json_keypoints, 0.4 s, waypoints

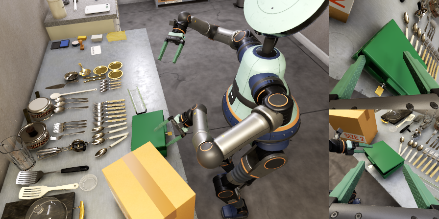R 435 -187 345, 41 71 -57, 79 -58 -16, 80. L 472 114 112, 74 5 -67, 59 -53 61, 80. Camera 414 838 1018, 4 -71 -71, -100 0 -5
{"right": {"points": [386.2, -272.8, 413.5, 395.7, -157.9, 353.5, 475.2, -216.4, 337.4]}, "left": {"points": [383.3, 108.5, 192.6, 501.3, 87.6, 142.2, 442.3, 140.6, 81.3]}}

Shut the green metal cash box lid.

{"right": {"points": [399.5, -224.7, 329.8, 428.3, -112.8, 270.2, 488.5, -187.7, 242.5]}, "left": {"points": [382.4, 109.7, 221.9, 493.8, 76.3, 163.8, 438.3, 138.1, 108.1]}}
